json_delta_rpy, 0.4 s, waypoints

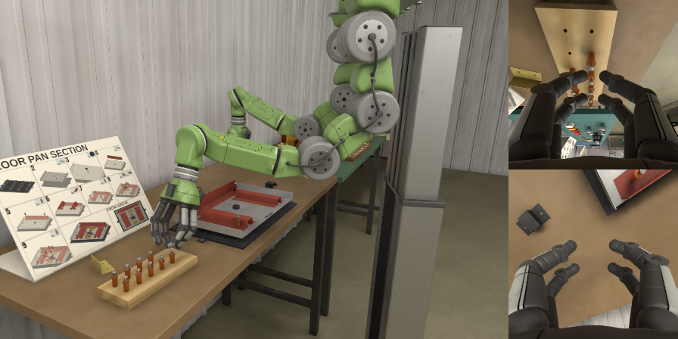R 463 -335 970, 0 0 -100, 78 62 0, 42, tips 19 -29 147, 18 29 146, -18 29 147, -18 -29 147. L 515 342 937, 16 39 -91, -92 39 0, 14, tips 19 15 147, 18 -15 147, -18 -15 147, -18 15 146. Base. Camera 212 1151 1352, 12 -96 -27, -99 -13 2

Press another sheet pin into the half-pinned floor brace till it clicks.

{"right": {"position": {"x": 1.0, "y": 0.7, "z": 0.1}, "index": {"index_x": 0.0, "index_y": -0.1, "index_z": 0.0}, "middle": {"middle_x": 0.0, "middle_y": -0.1, "middle_z": 0.0}, "ring": {"ring_x": 0.0, "ring_y": -0.5, "ring_z": -0.1}}, "left": {"position": {"x": 2.4, "y": -0.7, "z": -0.9}, "thumb": {"thumb_x": 0.0, "thumb_y": 0.1, "thumb_z": 0.1}, "index": {"index_x": 0.0, "index_y": 0.1, "index_z": 0.4}, "middle": {"middle_x": 0.0, "middle_y": -0.1, "middle_z": 0.0}, "ring": {"ring_x": 0.0, "ring_y": -0.1, "ring_z": 0.8}}, "base": {"forward": -0.1, "left": 0.2, "turn_left": 0.0}}
